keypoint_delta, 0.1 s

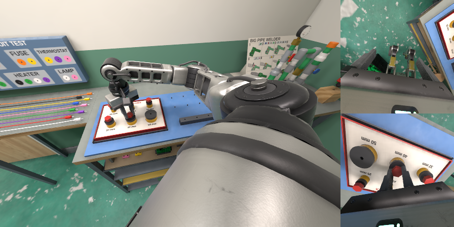R -188 375 360, 0 100 0, -71 0 -71, 24. L -338 158 2, 0 100 0, 60 0 80, 110. Base. Head -53 46. Camera 1215, 0 72 70, 100 0 0

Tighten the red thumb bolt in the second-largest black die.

R501500500488500475512500525 L500500500 B500500500 E500500
